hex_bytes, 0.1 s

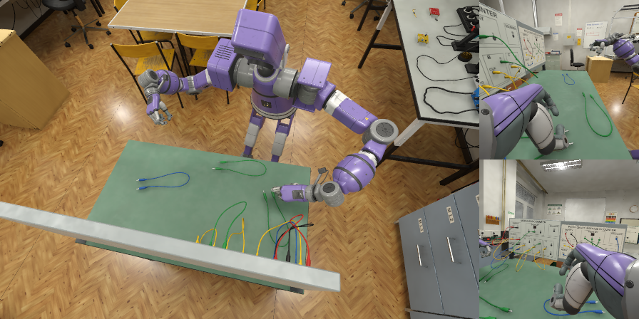R -351 787 639, 49 75 -45, -17 -42 -89, 9, tips 18 30 106, 18 65 108, 6 43 74, -10 40 66. L 138 891 367, -25 82 52, 96 14 25, 10, tips 17 -29 107, 18 -64 108, 6 -44 74, -10 -41 66. Base. Camera 1018, -4 87 49, 100 4 0

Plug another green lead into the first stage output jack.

800800800800800800E7F8008008008008008008008008008008008007BB7EE831800800800E68800800800800800800800800800800800800800800800
